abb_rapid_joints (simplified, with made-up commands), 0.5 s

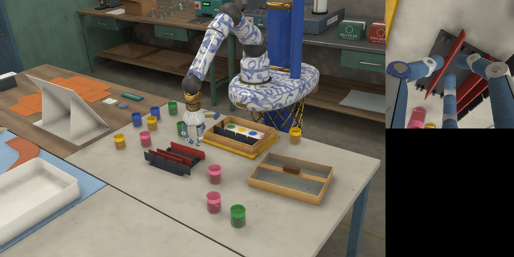R joints -15 47 -10 88 9 47 -3, 575 66 87, -2 -3 -100, 100 8 -2, 20, tips 0 -18 146, 15 9 147, -15 9 147. Torso joints 578. Base. Camera 1557 1038 887, -62 -62 -47, -68 73 -8
MoveAbsJ [-15.1,47.3,-10.5,88.4,8.8,46.5,-3.2], v10, fine, tool0;
g_MoveTo 19.7;
Set_thumb [0.0,-18.0,146.2];
Set_index [15.3,9.0,146.7];
Set_middle [-15.2,9.1,146.8];
Set_torso [577.8];
Set_base [0.0,0.0,0.0];

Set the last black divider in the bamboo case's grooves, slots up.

MoveAbsJ [-12.1,66.3,-9.0,49.9,8.8,64.6,-1.8], v400, fine, tool0;
Set_thumb [0.0,-18.1,146.2];
Set_index [15.5,9.0,146.6];
Set_middle [-15.4,9.1,146.7];
Set_base [0.0,0.1,0.0];
